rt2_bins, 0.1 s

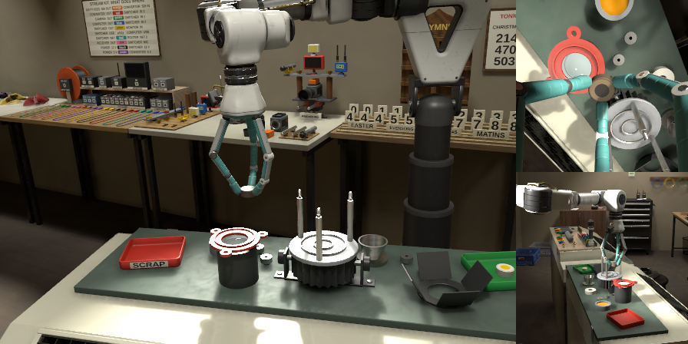R 514 -467 1038, 0 0 -100, -37 93 0, 26, tips 0 -20 199, 17 10 199, -16 10 199. Base. Camera 1385 -335 1364, -94 -12 -32, -11 99 -5

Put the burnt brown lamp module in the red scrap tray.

0 124 111 121 128 128 128 238 128 128 128 128 128 128 128 128 128 128 128 128
